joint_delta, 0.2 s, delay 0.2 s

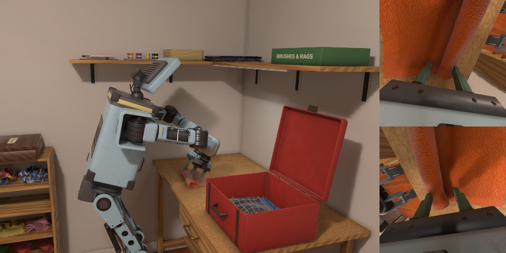R joints 98 -3 -111 59 -66 80 -32, 427 30 40, -43 -1 -90, 90 -1 -43, 53. L joints 103 30 -118 79 111 -77 -48, 442 209 36, -44 0 -90, -90 0 44, 50. Torso joints 465. Base. Camera -142 -1782 767, 27 94 -21, 96 -28 2

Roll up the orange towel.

R537528486604454439573503
